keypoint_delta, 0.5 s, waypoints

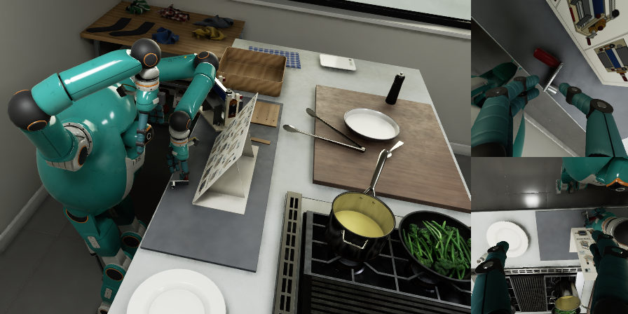R -170 673 923, 0 100 0, 16 0 99, 126, tips 0 -75 146, 12 74 147, -12 74 147. L -109 1006 1145, -1 100 3, 59 3 -80, 31, tips 0 24 145, 12 -24 146, -12 -24 146. Base. Camera 1078, 6 62 78, 99 -10 0

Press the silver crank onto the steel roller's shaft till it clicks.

R500500500 L515501520523498518479500473t500502501i500501500m500500501
